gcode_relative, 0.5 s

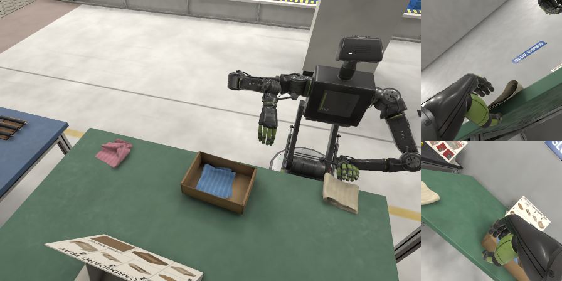R 462 -289 166, 25 5 -97, 95 17 26, 40, tips 15 19 125, 21 74 126, 4 74 126, -12 75 121, -27 77 109. L 474 64 5, 100 -7 -4, -4 0 -100, 54, tips 15 -12 124, 21 -82 125, 4 -81 125, -12 -82 122, -28 -84 109. Base. Camera 1294 -276 1014, -64 -22 -73, -31 95 -2

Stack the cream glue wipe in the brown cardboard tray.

T1 G91 G1 X0.0 Y0.0 Z0.0 A0.0 B0.0 C0.0 S40.0
T2 G91 G1 X0.1 Y0.1 Z0.8 A0.0 B0.0 C0.0 S37.1
T2 M100 (thumb) 0.2 -5.6 0.0
T2 M100 (index) 0.0 7.2 0.0
T2 M100 (middle) 0.1 7.3 0.0
T2 M100 (ring) 0.0 7.2 0.1
T2 M100 (little) 0.0 6.2 0.0
